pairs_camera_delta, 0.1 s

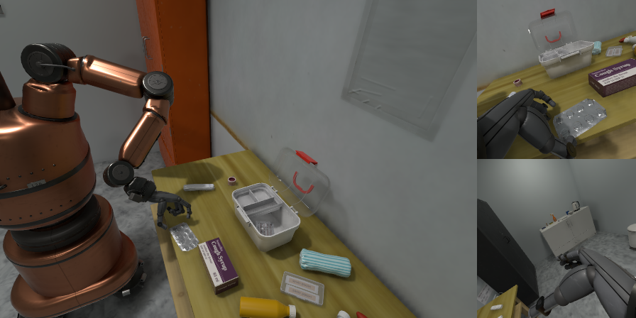R -525 24 355, 92 40 -3, -28 59 -75, 81, tips 13 -10 103, 18 89 104, 3 90 105, -11 90 102. L -183 189 729, 28 95 11, -81 29 -51, 41, tips 13 -3 98, 13 -76 99, 5 -37 62, -8 -34 55. Camera 589, 3 -84 -54

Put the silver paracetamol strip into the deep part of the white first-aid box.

R: position x=+0 y=+0 z=+0 | L: position x=+2 y=+14 z=+7 grip=-1 thumb thumb_x=+0 thumb_y=+0 thumb_z=+0 middle middle_x=+0 middle_y=+0 middle_z=-1 ring ring_x=+0 ring_y=+0 ring_z=+0
